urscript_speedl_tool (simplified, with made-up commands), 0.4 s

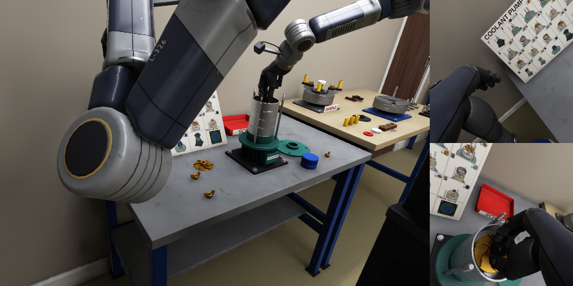R 196 252 904, 0 100 0, -22 0 98, 17, tips 17 31 124, 24 63 125, 6 63 124, -10 40 62, -21 39 56. L -163 155 590, 0 100 0, 41 0 -91, 96, tips 15 12 123, 21 -106 124, 4 -106 125, -13 -107 122, -28 -104 102. Base. Camera 491, 4 43 90, 100 -8 0

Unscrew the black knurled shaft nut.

right: speedl(in_tool([-0.003, -0.002, 0.000, 0.02, 0.00, -1.64]), a=5)
right: rq_move(251)
right: set_thumb([-0.003, -0.003, 0.001])
right: set_index([0.000, 0.000, 0.000])
right: set_middle([0.000, 0.000, 0.000])
right: set_ring([0.000, 0.002, -0.009])
right: set_little([-0.002, 0.003, -0.007])
left: speedl(in_tool([0.001, -0.001, 0.000, 0.00, 0.00, 0.00]), a=5)
left: rq_move(0)
left: set_thumb([0.000, 0.000, 0.000])
left: set_index([0.000, 0.000, 0.000])
left: set_middle([0.000, 0.000, 0.000])
left: set_ring([0.000, 0.000, 0.000])
left: set_little([0.000, 0.000, 0.000])
set_base([0.000, 0.000, 0.000])
